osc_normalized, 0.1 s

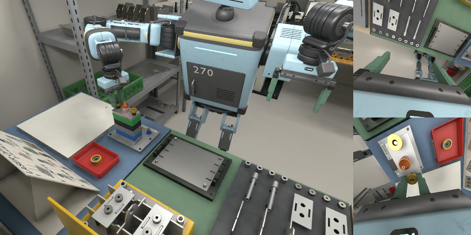R 401 -311 171, 0 0 -100, 97 -25 0, 26. L 371 290 342, 0 0 -100, 0 -100 0, 110. Base. Camera 950 191 648, -73 -31 -61, -42 91 3

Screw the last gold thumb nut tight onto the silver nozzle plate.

[0.000, 0.000, 0.000, 0.000, 0.000, 0.322, 0.25, 0.000, 0.000, 0.000, 0.000, 0.000, 0.000, -1.00, 0.000, 0.000, 0.000]
